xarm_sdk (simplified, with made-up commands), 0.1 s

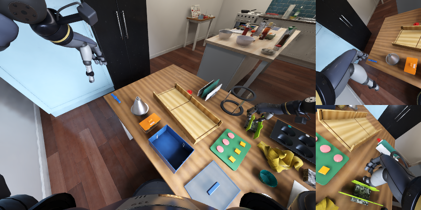R 479 -568 115, 0 1 -100, 71 71 0, 18, tips 15 30 124, 23 63 125, 6 63 125, -10 40 66, -22 39 60. L 484 221 432, 0 0 -100, -100 0 0, 96, tips 15 12 123, 21 -106 124, 4 -106 125, -13 -107 122, -28 -104 102. Base. Head 0 49. Camera 128 0 639, 66 0 -75, 0 -100 0
right.set_servo_cartesian([478.6, -567.5, 114.9, 179.8, -0.2, 135.0])
right.set_gripper_position(157)
right.move_thumb(14.9, 30.4, 124.4)
right.move_index(23.4, 63.2, 125.1)
right.move_middle(6.0, 63.1, 124.8)
right.move_ring(-9.8, 40.2, 65.8)
right.move_little(-21.5, 38.8, 59.9)
left.set_servo_cartesian([484.4, 221.4, 432.3, 180.0, 0.0, -89.9])
left.set_gripper_position(850)
left.move_thumb(15.1, 12.0, 123.1)
left.move_index(21.1, -105.7, 124.2)
left.move_middle(4.0, -106.2, 125.3)
left.move_ring(-12.5, -106.9, 121.5)
left.move_little(-28.1, -104.4, 102.2)
base.move(0.0, 0.0, 0.0)
head.move(-0.1, 48.7)

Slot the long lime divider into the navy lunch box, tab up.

right.set_servo_cartesian([466.8, -615.3, 114.7, 180.0, 0.0, 138.0])
right.set_gripper_position(162)
right.move_thumb(15.0, 29.9, 124.2)
right.move_index(23.5, 63.4, 125.2)
right.move_middle(5.9, 63.3, 124.9)
right.move_ring(-10.1, 40.2, 65.8)
right.move_little(-21.3, 39.3, 59.7)
left.set_servo_cartesian([484.6, 221.6, 432.2, 179.9, 0.0, -89.9])
base.move(-0.2, 0.0, 0.0)
